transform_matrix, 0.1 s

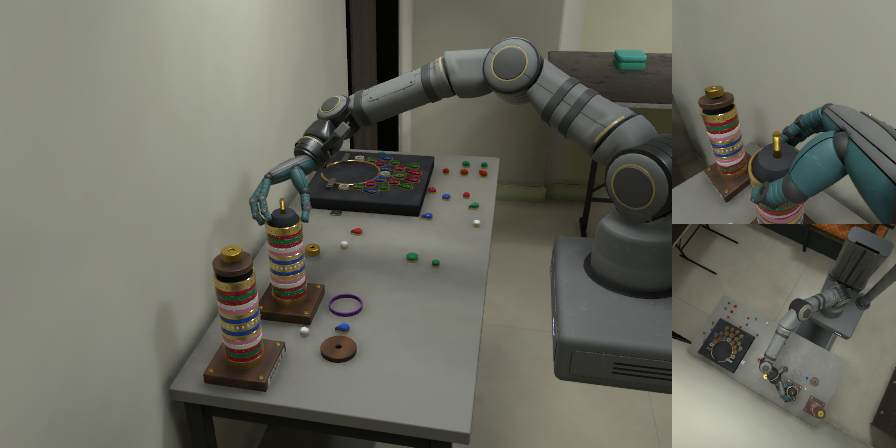R 611 26 179, -21 71 -67, 92 37 10, 52, tips 12 5 105, 18 65 105, 3 75 106. Base. Camera 262 980 709, 23 -85 -48, -97 -24 -4
matrix: -0.320 0.924 -0.211 0.611 0.598 0.370 0.711 0.026 0.735 0.101 -0.671 0.179; gripper: 0.052; thumb: 0.012 0.005 0.105; index: 0.018 0.065 0.105; middle: 0.003 0.075 0.106
base: 0.000 0.000 0.000

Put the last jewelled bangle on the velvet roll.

matrix: -0.319 0.924 -0.212 0.611 0.599 0.370 0.710 0.026 0.734 0.099 -0.671 0.179; gripper: 0.058; thumb: 0.012 0.001 0.105; index: 0.018 0.070 0.105; middle: 0.003 0.079 0.106
base: 0.000 0.000 0.001
